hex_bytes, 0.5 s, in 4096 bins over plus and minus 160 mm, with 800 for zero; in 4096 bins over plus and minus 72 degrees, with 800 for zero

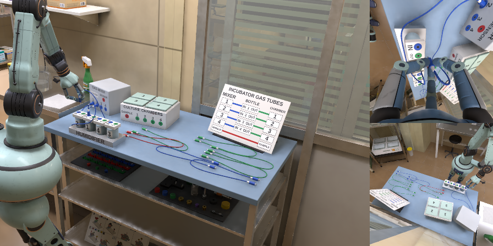R -499 721 1810, 37 91 20, 75 -42 52, 7, tips 0 -12 144, 10 6 145, -10 6 145. Base. Camera 897, 2 42 91, 100 -5 0

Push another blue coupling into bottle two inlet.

7B472584C7E680E85CF0B8007F380A80080080080F8037F3800800800
